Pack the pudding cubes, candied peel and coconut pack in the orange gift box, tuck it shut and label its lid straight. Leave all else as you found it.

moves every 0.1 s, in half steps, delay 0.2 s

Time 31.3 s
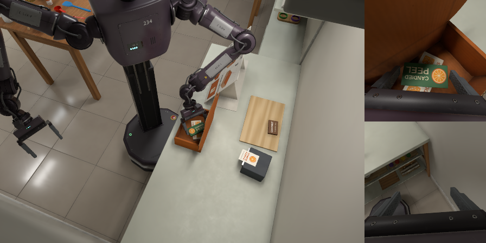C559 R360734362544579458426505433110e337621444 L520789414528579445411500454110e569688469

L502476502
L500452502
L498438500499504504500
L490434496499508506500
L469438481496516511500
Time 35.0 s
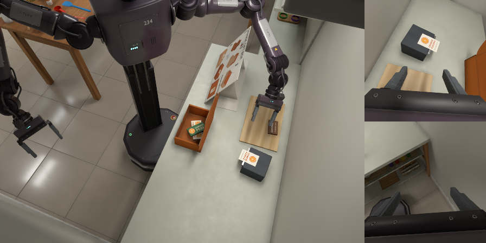C559 R360734362544579458426505433110e337621444 L599760408473572436404482520078e577670506

L573552561496500489500
L571552561496500489500
L562552555496500487500
L546542542496500487500
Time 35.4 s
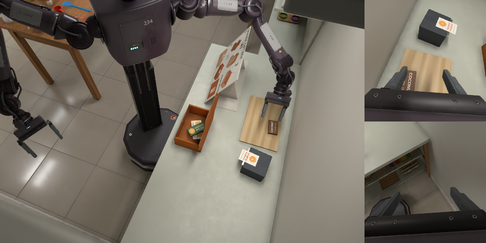C559 R360734362544579458426505433110e337621444 L616772421478572434403490521078e577676502

L530528527496500487500
L514512513497498491500
L503502505
hold
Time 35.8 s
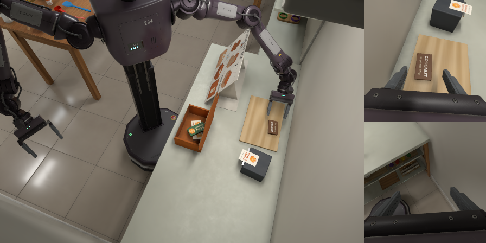C559 R361734362544579458426505433110e337621444 L626781429484572432402499522078e575682501

hold
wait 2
L498498500
L496498499
hold
